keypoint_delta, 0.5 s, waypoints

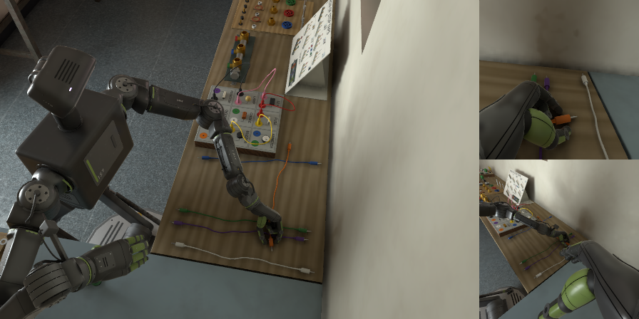R -271 869 362, -17 87 47, 94 -1 35, 96, tips 15 -12 123, 21 106 124, 4 106 125, -13 107 122, -28 104 102. L 136 1233 547, 5 70 -71, -100 0 -7, 14, tips 16 -26 124, 15 -67 125, 6 -43 74, -10 -40 66, -21 -39 60. Base. Camera 1247, 2 81 59, 100 -2 0

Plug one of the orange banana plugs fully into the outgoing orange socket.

R501500500501501499501501499t500500500i500500500 L500504499514500502486500500t500485496i502515496m500500497r500500497l501500497 B500500500
